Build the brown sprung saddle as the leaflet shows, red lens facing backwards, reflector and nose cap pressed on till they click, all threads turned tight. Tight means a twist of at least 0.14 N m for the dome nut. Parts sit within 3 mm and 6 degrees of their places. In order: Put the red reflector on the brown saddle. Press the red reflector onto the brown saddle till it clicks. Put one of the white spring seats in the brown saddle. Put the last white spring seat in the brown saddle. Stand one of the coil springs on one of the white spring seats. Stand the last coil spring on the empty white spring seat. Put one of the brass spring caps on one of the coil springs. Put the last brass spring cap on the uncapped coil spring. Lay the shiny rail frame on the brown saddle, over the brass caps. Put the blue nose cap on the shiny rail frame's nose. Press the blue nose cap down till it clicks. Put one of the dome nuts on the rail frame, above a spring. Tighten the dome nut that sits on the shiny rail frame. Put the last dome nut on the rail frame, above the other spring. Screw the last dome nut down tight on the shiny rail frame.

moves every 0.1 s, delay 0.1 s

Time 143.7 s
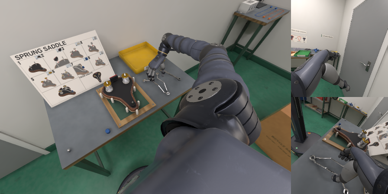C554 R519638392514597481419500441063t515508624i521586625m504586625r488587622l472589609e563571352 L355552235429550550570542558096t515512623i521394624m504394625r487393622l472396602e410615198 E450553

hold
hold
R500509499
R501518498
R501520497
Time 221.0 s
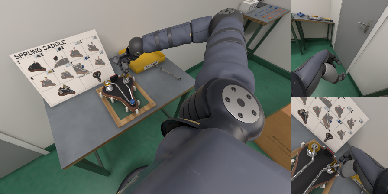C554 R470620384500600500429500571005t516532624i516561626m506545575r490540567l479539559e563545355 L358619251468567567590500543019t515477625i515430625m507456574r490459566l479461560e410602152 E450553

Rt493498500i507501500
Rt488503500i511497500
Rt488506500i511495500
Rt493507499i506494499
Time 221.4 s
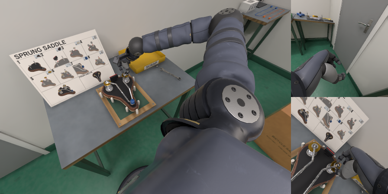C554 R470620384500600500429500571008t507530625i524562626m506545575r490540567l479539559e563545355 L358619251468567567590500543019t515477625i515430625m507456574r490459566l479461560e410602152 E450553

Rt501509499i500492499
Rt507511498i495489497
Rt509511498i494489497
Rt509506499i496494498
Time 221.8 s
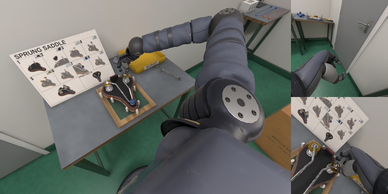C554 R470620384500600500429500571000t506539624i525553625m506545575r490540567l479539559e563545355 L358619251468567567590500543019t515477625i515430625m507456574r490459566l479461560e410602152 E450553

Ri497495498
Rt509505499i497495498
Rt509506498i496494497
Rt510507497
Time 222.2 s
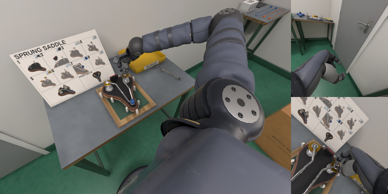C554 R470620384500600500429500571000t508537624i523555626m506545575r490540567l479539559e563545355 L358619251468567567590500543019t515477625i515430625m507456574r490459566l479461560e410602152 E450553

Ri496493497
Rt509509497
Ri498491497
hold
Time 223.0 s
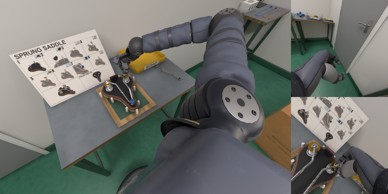C554 R470620384500600500429500571007t517531624i516562626m506545575r490540567l479539559e563545355 L358619251468567567590500543019t515477625i515430625m507456574r490459566l479461560e410602152 E450553

Rt489501500i509499500
R500500500t487505500i512495500
Rt491507500i509494500
Rt498508499i502493499
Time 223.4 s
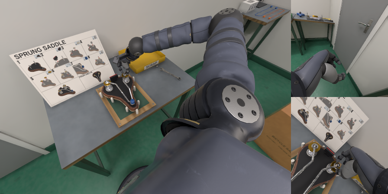C554 R470620384500600500429500571006t505532624i526560626m506545575r490540567l479539559e563545355 L358619251468567567590500543019t515477625i515430625m507456574r490459566l479461560e410602152 E450553

Rt505510499i496490498
Rt509511498i494489497
Rt509506499i496493498
Rt509505499
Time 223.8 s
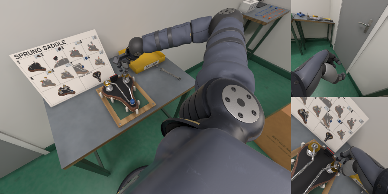C554 R470620384500600500429500571000t506539624i525553625m506545575r490540567l479539559e563545355 L358619251468567567590500543019t515477625i515430625m507456574r490459566l479461560e410602152 E450553

Ri497495498
Rt509506498i496494497
Rt510507498i496494497
Rt510508497i496493497
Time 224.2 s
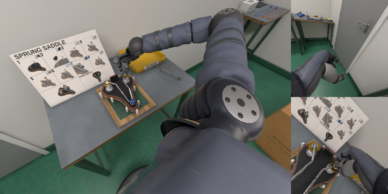C554 R470620384500600500429500571000t509537624i522555626m506545575r490540567l479539559e563545355 L358619251468567567590500543019t515477625i515430625m507456574r490459566l479461560e410602152 E450553

Ri496492497
Rt508510496
Rt508510496
Rt504498500i499502500
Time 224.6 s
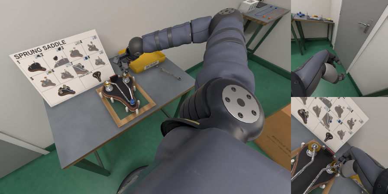C554 R470620384500600500429500571001t514535624i516558626m506545575r490540567l479539559e563545355 L358619251468567567590500543019t515477625i515430625m507456574r490459566l479461560e410602152 E450553

Rt502495500i499505500
Rt500494500i499506500
Rt496496500i502504500
Rt491499500i507501500
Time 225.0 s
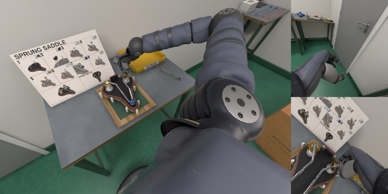C554 R470620384500600500429500571009t517530624i515563626m506545575r490540567l479539559e563545355 L358619251468567567590500543019t515477625i515430625m507456574r490459566l479461560e410602152 E450553

Rt488504500i512497500
Rt489506500i511494500
Rt495507500i505493499
Rt503509499i498491498
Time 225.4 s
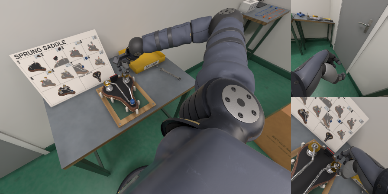C554 R470620384500600500429500571004t503533624i528560626m506545575r490540567l479539559e563545355 L358619251468567567590500543019t515477625i515430625m507456574r490459566l479461560e410602152 E450553

Rt508511499i494489497
Rt510507499
hold
Rt508506499i497495498
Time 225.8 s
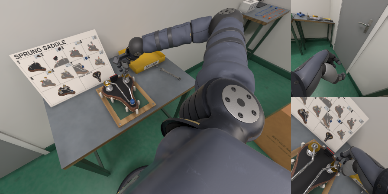C554 R470620384500600500429500571000t507538624i525553625m506545575r490540567l479539559e563545355 L358619251468567567590500543019t515477625i515430625m507456574r490459566l479461560e410602152 E450553

Rt508506498i496494497
Rt509507497i496494497
Rt510508497i496493497
Ri496492497
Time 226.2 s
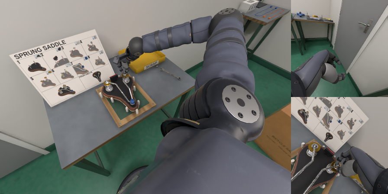C554 R470620384500600500429500571000t509536624i521556625m506545575r490540567l479539559e563545355 L358619251468567567590500543019t515477625i515430625m507456574r490459566l479461560e410602152 E450553

Rt509509497
hold
Rt504499500i498502500
Rt502496500i498504500
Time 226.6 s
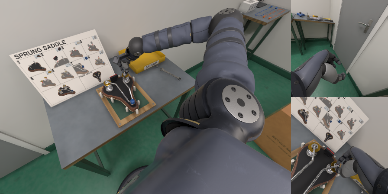C554 R470620384500600500429500571002t515534624i517558626m506545575r490540567l479539559e563545355 L358619251468567567590500543019t515477625i515430625m507456574r490459566l479461560e410602152 E450553

Rt502494500i499506500
Rt499495500i501504500
Rt494498500i506502500
Rt489503500i510498500
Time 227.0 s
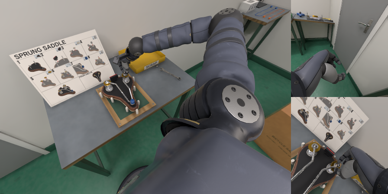C554 R470620384500600500429500571010t516529624i516563626m506545575r490540567l479539559e563545355 L358619251468567567590500543019t515477625i515430625m507456574r490459566l479461560e410602152 E450553

R500500500t487506500i511495500
Rt492507500i507494500
Rt500508499i501492499
Rt507510498i496490497
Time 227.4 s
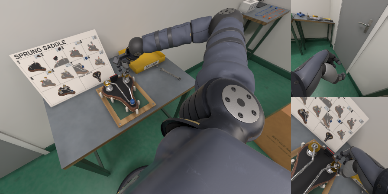C554 R470620384500600500429500571002t503535624i528558626m506545575r490540567l479539559e563545355 L358619251468567567590500543019t515477625i515430625m507456574r490459566l479461560e410602152 E450553

Rt509511498i494489497
Rt509506499i496494498
hold
Rt509506499i497495498
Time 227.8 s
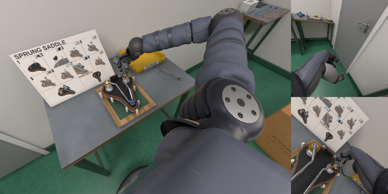C554 R470620384500600500429500571000t507538624i524554625m506545575r490540567l479539559e563545355 L358619251468567567590500543019t515477625i515430625m507456574r490459566l479461560e410602152 E450553

Rt509507498i496494497
Rt509507497i496494497
Rt509508497i496493497
Rt509509497i497492497
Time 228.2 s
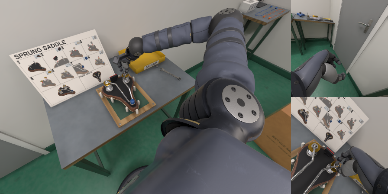C554 R470620384500600500429500571000t510536624i521557626m506545575r490540567l479539559e563545355 L358619251468567567590500543019t515477625i515430625m507456574r490459566l479461560e410602152 E450553

Rt508510497
Rt507511496i499491497
Rt503498500i498503500
Rt503494500i498506500
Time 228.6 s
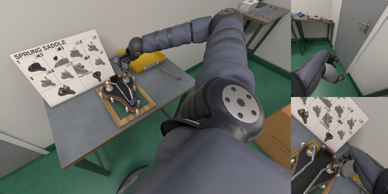C554 R470620384500600500429500571002t515535624i517558626m506545575r490540567l479539559e563545355 L358619251468567567590500543019t515477625i515430625m507456574r490459566l479461560e410602152 E450553

Rt501494500
Rt496496500i503503500
Rt490500500i508500500
Rt487504500i512496500
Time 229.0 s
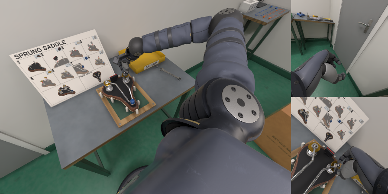C554 R470620384500600500429500571010t514529624i517563626m506545575r490540567l479539559e563545355 L358619251468567567590500543019t515477625i515430625m507456574r490459566l479461560e410602152 E450553

Rt489506500i510495500
Rt497508499i504493499
Rt504510499i497490498
Rt509512498i494488497
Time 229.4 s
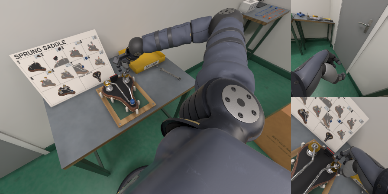C554 R470620384500600500429500571000t503536624i528557625m506545575r490540567l479539559e563545355 L358619251468567567590500543019t515477625i515430625m507456574r490459566l479461560e410602152 E450553

Rt509507499i495492498
Rt509505499i497495498
Ri497495498
Rt509506498i497494497
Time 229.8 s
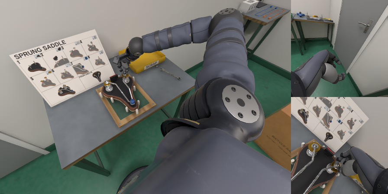C554 R470620384500600500429500571000t507538624i524554625m506545575r490540567l479539559e563545355 L358619251468567567590500543019t515477625i515430625m507456574r490459566l479461560e410602152 E450553

Rt509507498i496494497
Rt510508497i496493497
Ri496492497
Rt509510497i497491497
